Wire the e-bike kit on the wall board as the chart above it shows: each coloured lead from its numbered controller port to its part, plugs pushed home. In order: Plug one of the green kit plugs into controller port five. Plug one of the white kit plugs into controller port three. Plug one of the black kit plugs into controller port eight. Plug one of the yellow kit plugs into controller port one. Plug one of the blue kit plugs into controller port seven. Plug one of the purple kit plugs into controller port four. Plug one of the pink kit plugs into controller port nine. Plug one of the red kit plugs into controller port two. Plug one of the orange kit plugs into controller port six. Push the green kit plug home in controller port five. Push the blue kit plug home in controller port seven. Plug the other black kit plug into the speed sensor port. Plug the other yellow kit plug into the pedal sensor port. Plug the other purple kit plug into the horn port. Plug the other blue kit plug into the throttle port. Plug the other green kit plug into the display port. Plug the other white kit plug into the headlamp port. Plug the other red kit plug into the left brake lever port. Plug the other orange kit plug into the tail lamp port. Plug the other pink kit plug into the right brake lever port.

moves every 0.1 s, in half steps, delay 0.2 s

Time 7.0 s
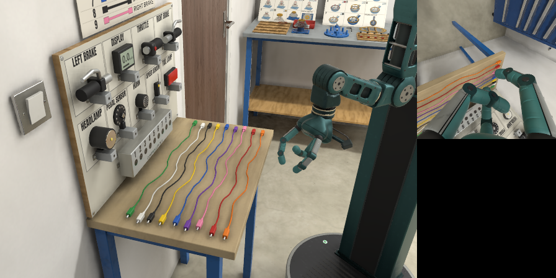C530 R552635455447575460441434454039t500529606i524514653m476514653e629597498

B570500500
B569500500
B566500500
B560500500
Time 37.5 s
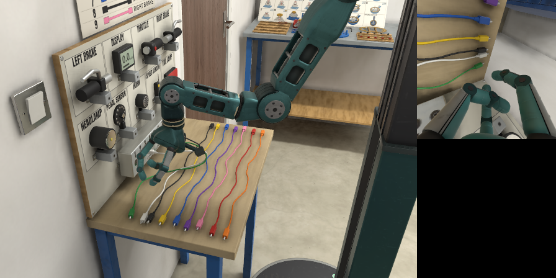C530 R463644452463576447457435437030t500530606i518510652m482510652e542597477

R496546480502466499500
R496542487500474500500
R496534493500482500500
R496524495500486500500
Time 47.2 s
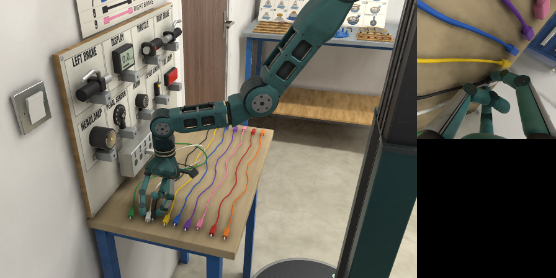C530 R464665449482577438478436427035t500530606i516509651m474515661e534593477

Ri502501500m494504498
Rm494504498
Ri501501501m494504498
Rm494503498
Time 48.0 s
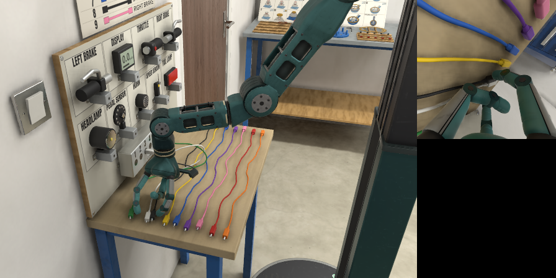C530 R464665449482577438478436427047t500530606i519511653m462522657e534593477

R502488499m503498498
R505478503500502500500m504498498
R508474510m504498498
R511478520
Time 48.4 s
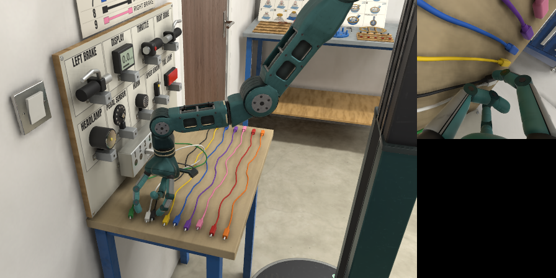C530 R464663449482577438478436427044t500530606i519511653m465520655e535593477

R517486532m501499499
R521492537
R520498534
R512498523
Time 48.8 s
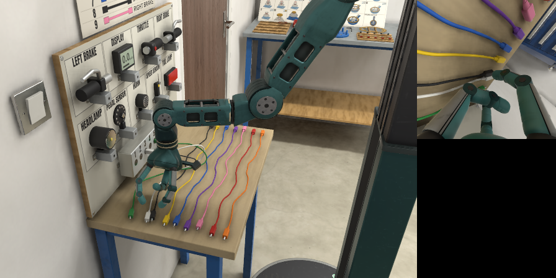C530 R467660454481577439477436427042t500530606i519511653m468518653e540596479

hold
hold
hold
hold
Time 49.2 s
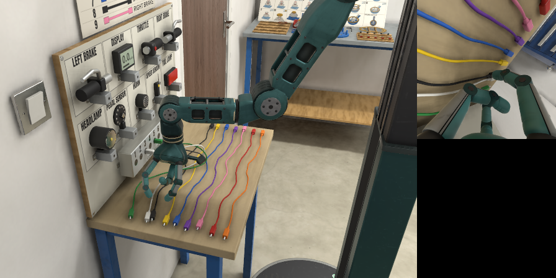C530 R469659458481577438478436427042t500530606i519511653m468518653e541597480

Ri498499500m508495501
hold
Rm508495500
Rm510494499
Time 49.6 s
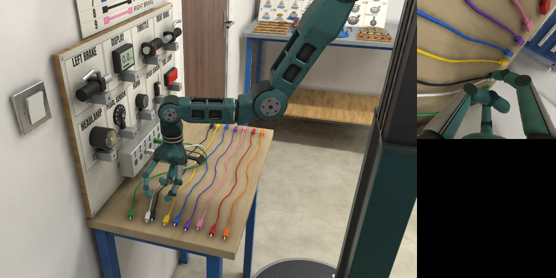C530 R469659458481577438478436427037t500530606i518510653m473516654e541597480

hold
hold
hold
hold
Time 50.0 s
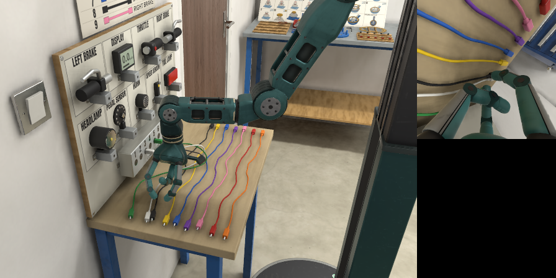C530 R469659458481577438478436427030t500530606i517510652m482510653e541597480

hold
hold
R488504515501490502500
R477508527501480502500
R475516525500474500500
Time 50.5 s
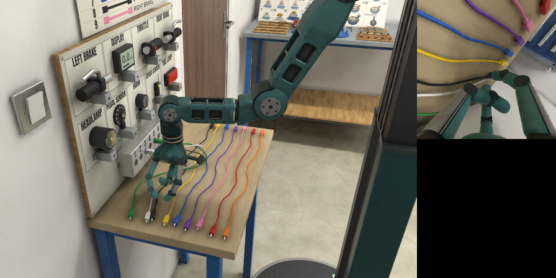C530 R469659458482577438478436427029t500530606i517510652m483510653e540596481

R480524517500476500500
R490526508500482500500
R496522501502488499500
R499514492502492499500
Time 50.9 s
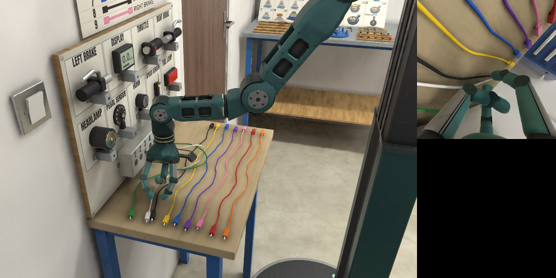C530 R465663463492576436491435424029t500530606i517510652m483510653e531591483

R501508485501494502500
R503504478501496502500
R503504472500496500500
R502502468501496497500
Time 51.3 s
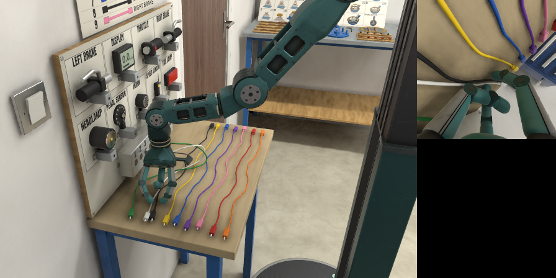C530 R465666461495576436496436424029t500530606i517510652m484509652e529589482

R499502466499494498500
R496504470
R494502475
R493502479
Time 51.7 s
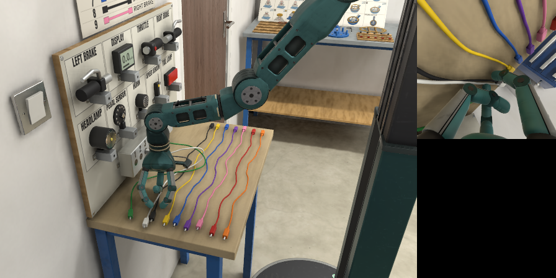C530 R464666455498576436498435424028t500530606i517510652m484509652e527588479

R492502482
R493500485
R497500486
hold
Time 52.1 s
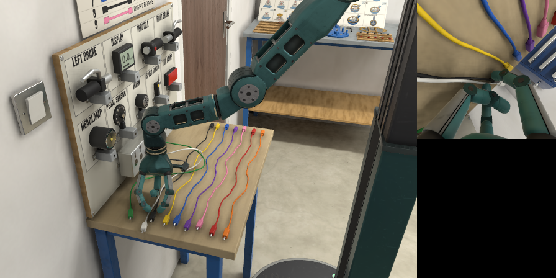C530 R463665451498576435498435424027t500530606i517510652m485508651e525586478

hold
hold
R500502506502502499500
R499500511
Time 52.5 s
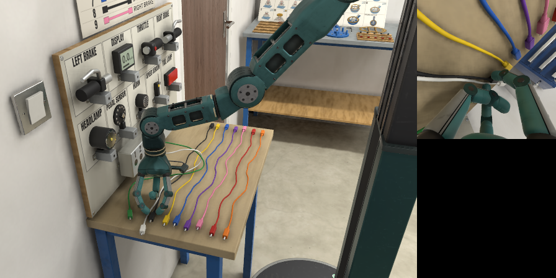C530 R463665450498576435498435424028t500530606i517510652m484509652e525586477

R499492509
R499484503
R496472493
R496466480
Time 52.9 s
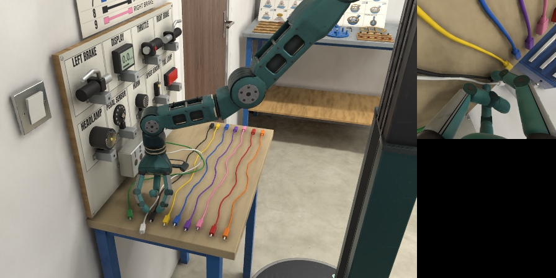C530 R463664451498577436497436423029t500530606i517510652m483510653e526587478

R490468457
R486476439
R481484437
R483494449
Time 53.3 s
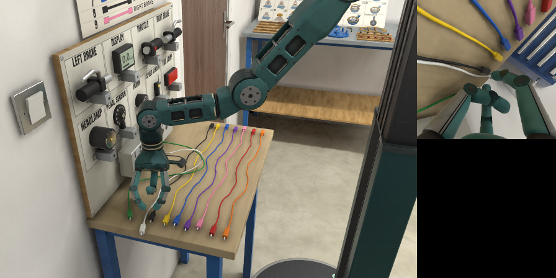C530 R461658444498577436497436423029t500530606i517510652m483510653e525586474

R490498470
hold
hold
hold
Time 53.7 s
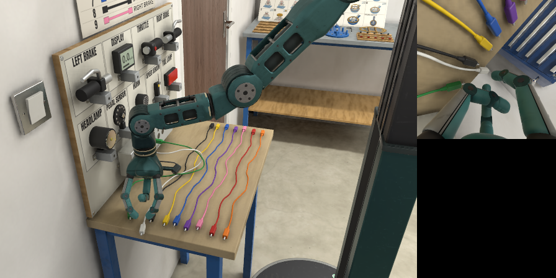C530 R458657437498577436497436423029t500530606i517510652m483510653e522583471

R499510496500498500500
R495520491500494500500
R496528493
R499532496
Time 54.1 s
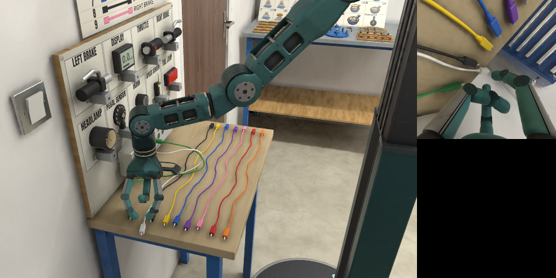C530 R458659436499577436499436423029t500530606i517510652m483510653e520580470

R500530500
R500520500
R501508502
R503504501500500500500
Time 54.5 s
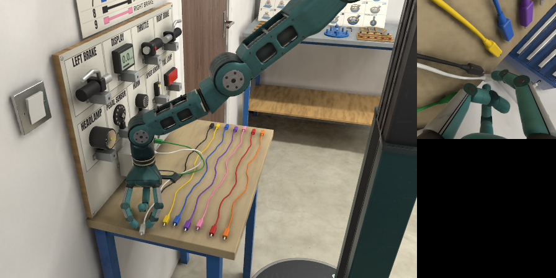C530 R458664435499577436500436423029t500530606i517510652m483510653e512572469

hold
hold
Ri488493495m512493495
Ri486492493m514492493
Ri486492492m514492492
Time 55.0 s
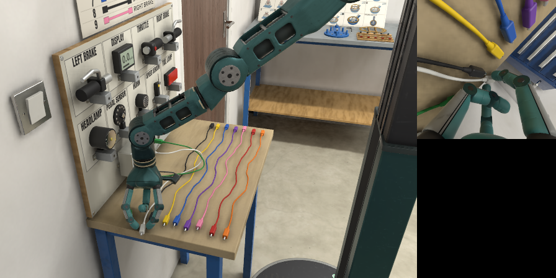C530 R458665436499577436500436423029t500530606i517510652m483510653e512571468

Ri487492492m513492492
hold
hold
Rt500499498
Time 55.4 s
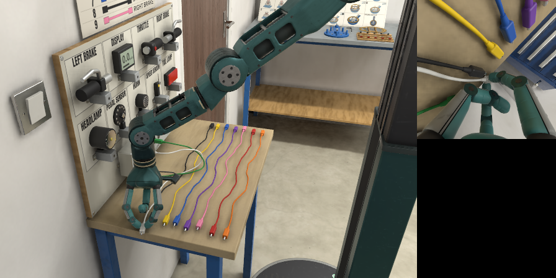C530 R458665436499577436500436423022t500530606i512507651m488507651e512571468

Rt500499497
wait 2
R498492507e520526508
R497482516500502500500e537548515
R496478531e535546522
R491478543500504500500
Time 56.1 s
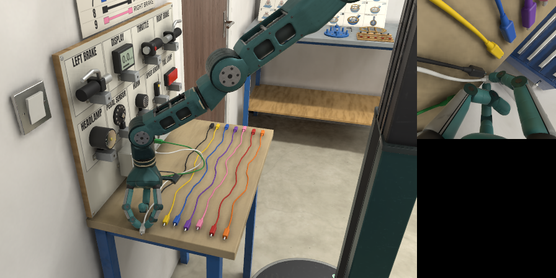C530 R458664436499577436499436423021t500529603i512507650m488507651e515576470

R490488552500506500500
R489498550500506500500
R493512536499504498500
R494522519
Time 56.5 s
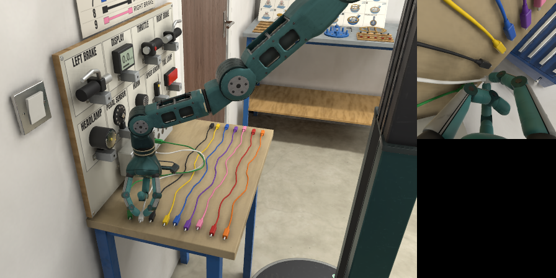C530 R456660445497577436497436423021t500529603i512507650m488507651e518580475

R497522505501502502500
R499518503
hold
hold
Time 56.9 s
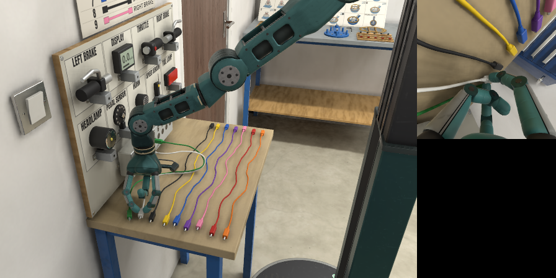C530 R455664449496577436495436423021t500529603i512507650m488507651e513574476

hold
hold
hold
Rt500501502i506504499m493504499
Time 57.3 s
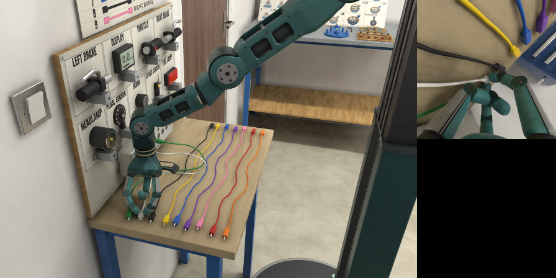C530 R455665449496577436496436423021t500529603i512507650m488507651e512573476

Rt500500499m494504499
Ri506504499m494504499
R499500498t500499499i507504501m495503501
Ri502501502m499501502
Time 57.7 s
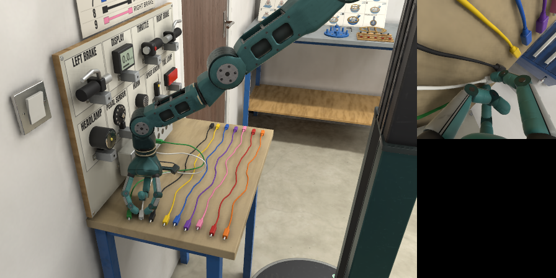C530 R455665449496577436496436423029t500529603i517510649m483510650e512573476

Rt500500501i500500502m501499502
hold
Rt500501502i498499501
hold
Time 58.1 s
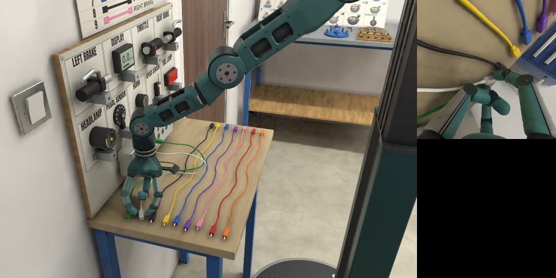C530 R455665449496577436496436423030t500529604i518511652m482510652e512572476

Rt500501502
Rt500500502m501500501
hold
R500498500
R500488500
R503476501
R512466498498504501500
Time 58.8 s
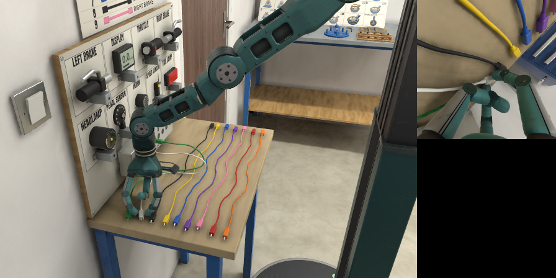C530 R455665449496577436496436423029t500529607i518510652m483510653e513575476

R522464495498506501500
R534476493497508499500
R534490493499508498500
R528500495499506498500
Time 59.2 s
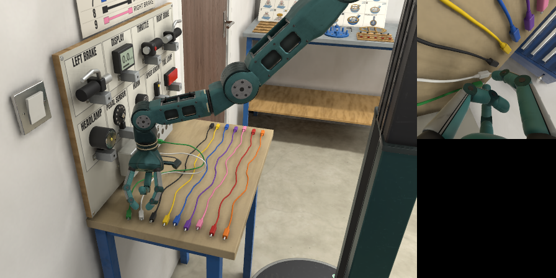C530 R458658448493577436494436423029t500529607i518510652m483510653e526587476

R520500496498504501500
R511500496498504501500
hold
hold
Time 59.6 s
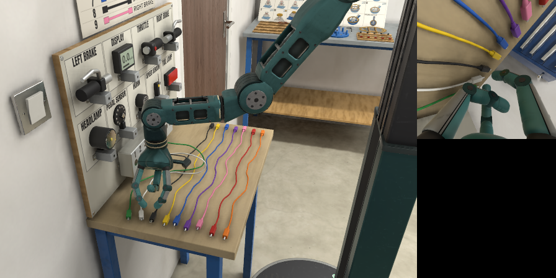C530 R463658447491576436490436424029t500529607i518510652m483510653e532591476

hold
R502506499499504498500
R505514496499510498500
R505524496
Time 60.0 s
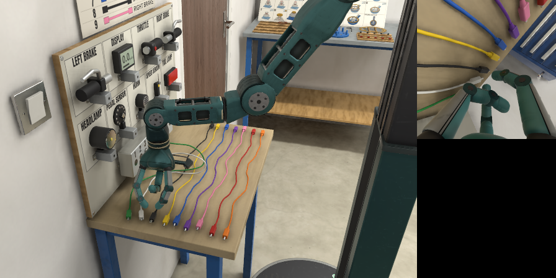C530 R464659447490576436488435425029t500529607i518510652m483510653e532591476

R502530499
R500528500
R498522501
R500512500
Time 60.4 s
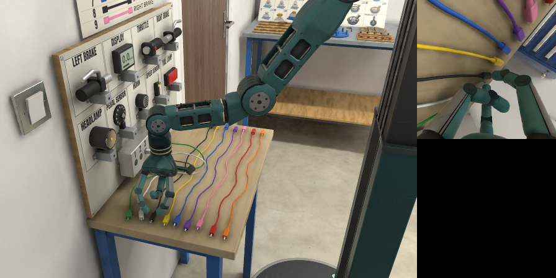C530 R464664447489576436486435425029t500529607i518510652m483510653e532591476

R501506502
hold
hold
hold
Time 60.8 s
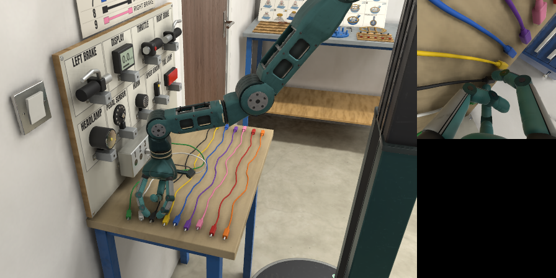C530 R464665447488576436486435425029t500529607i518510652m483510653e531591476

Ri490494498m512493495
Ri486492493m514492493
Ri486492492m514492492
Ri487492492m513492492
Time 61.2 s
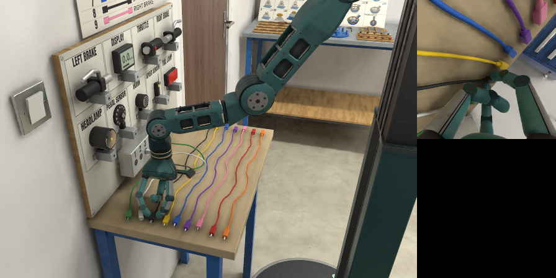C530 R464665447488576436486435425022t500529607i513508651m488507651e531591476

Ri487492492
hold
Rt500500498
Rt500500497
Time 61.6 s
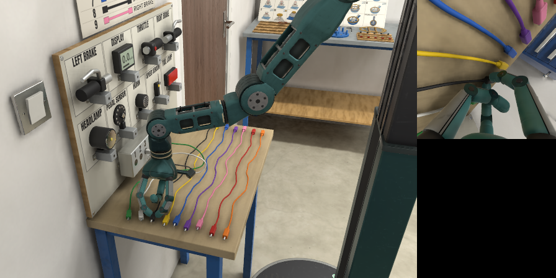C530 R464665447488576436486435425021t500529606i513507650m489507650e531591476

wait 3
R501476502
R500450506502502499500
R504428518500512500500
R508418529500522500500
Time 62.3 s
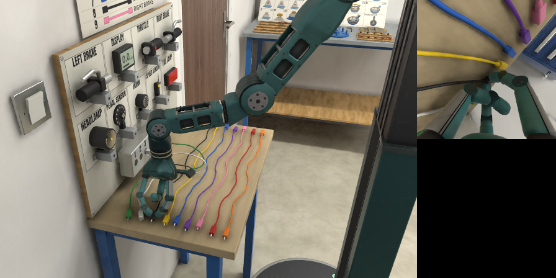C530 R464662447488576436486435425021t500529604i513507650m489507650e533592476

R513422538500530500500
R511434540498534501500
R512444542499538503500
R511446545497538503500
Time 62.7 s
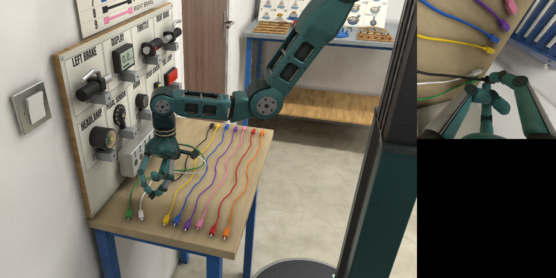C530 R466645454475577441471436429021t500529604i513507650m489507650e540596479

R511450547496536508500
R512456549496534512500
R513464552494534515500
R515470556494536515500
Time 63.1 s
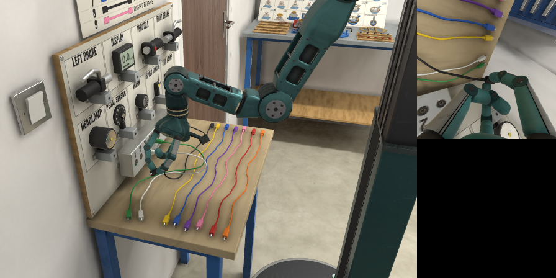C530 R467636463459574447459433438021t500529604i513507650m489507650e548600481

R515476563496536512500
R515480565497536509500
R517486570498536507500
R518490574497538505500
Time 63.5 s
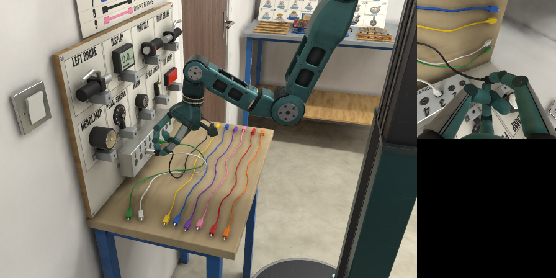C530 R470629475440568458451427452021t500529604i513507650m489507650e557603483

R518496580497538503500
R520498584499538503500
R519500589498538501500
R519504589497538499500
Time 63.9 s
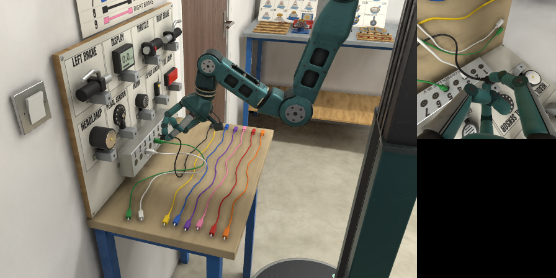C530 R473628491429565474443425468021t500529604i513507650m489507650e563604485

R519508589497538499500
R520510590499538496500
R520512590499538496500
R517514589496538495500
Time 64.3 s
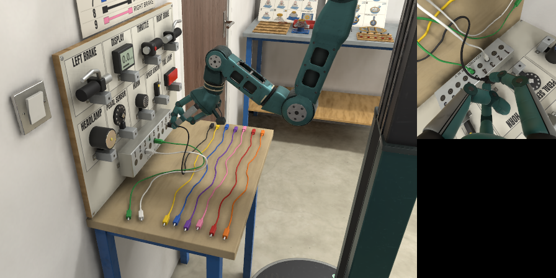C530 R478629513425565495435425488021t500529604i513507650m489507650e565604487

R516518587496538493500
R513526582494536489500
R504546562493530485500
R492564540492524484500
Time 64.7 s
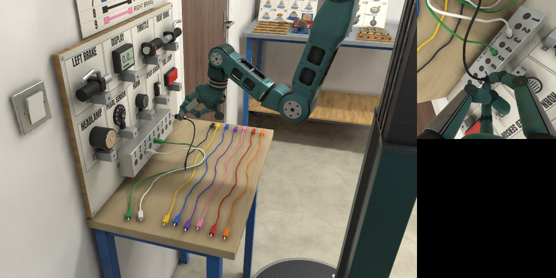C530 R481632529428568510432427505021t500529604i513507650m489507650e562603491

R480566523496514489500
R471556514499506496500
R469536508
R473518507
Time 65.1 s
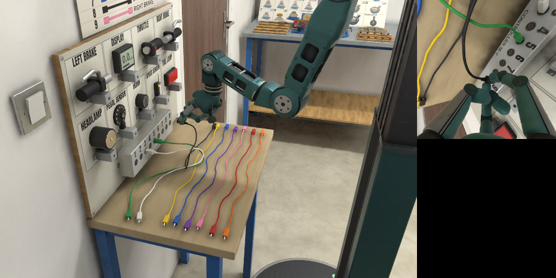C530 R479644537436575517427434518021t500529604i513507650m489507650e557601495

R482504504
hold
hold
R502500499
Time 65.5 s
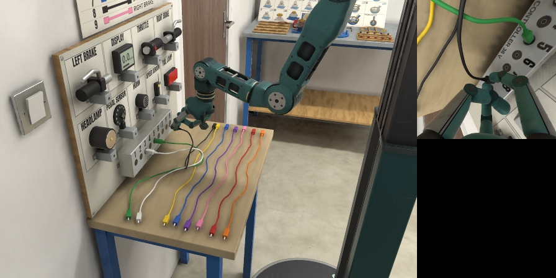C530 R475648539436575517428433519021t500529604i513507650m489507650e554600497

hold
hold
R494502502499498496500
R489504504497496492500
R485502505
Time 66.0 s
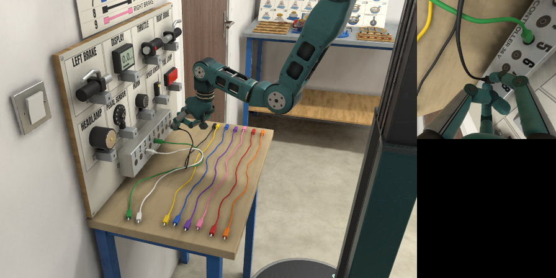C530 R475648539436575517428434519021t500529604i513507650m489507650e554600497

R487500504
R487500504
R485498505
R479500507
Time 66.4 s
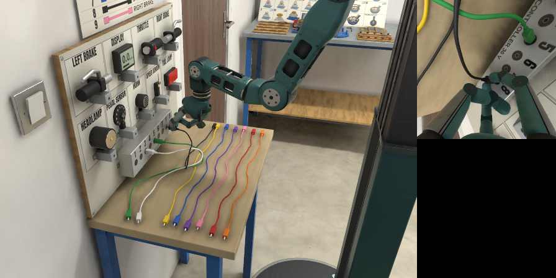C530 R472649539438577515425436518021t500529604i513507650m489506650e550598499

R473500509
R470500510
R468500511
R472502510
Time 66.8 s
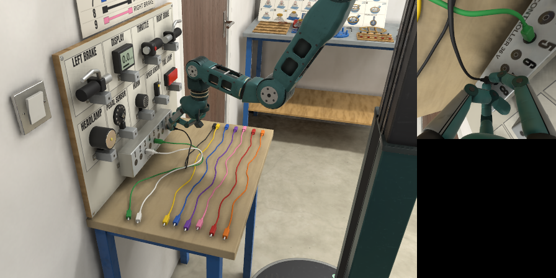C530 R470649540439577515425437518021t500529604i513507649m489506649e547597500

R472502510
R479502507t500500501
R485502505t500500502
R487502504
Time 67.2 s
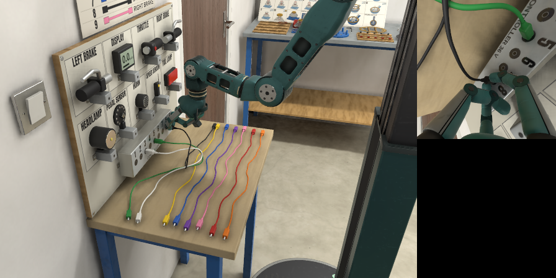C530 R470649540439578515425437519021t500529604i513507649m490506649e547597500

hold
hold
hold
Rt500499497i507504499m494504499
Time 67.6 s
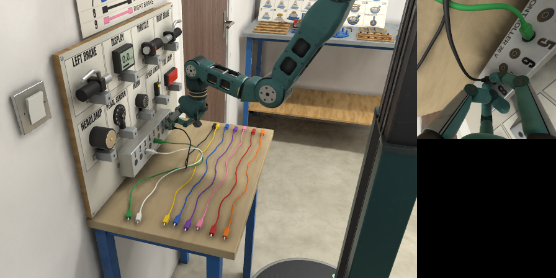C530 R470649540438577515425437518021t500529606i513507649m490506649e548597500

Rt500499498i506504499
Rt500500499i506504499
Ri505503501m493504500
Ri501501502m492505503
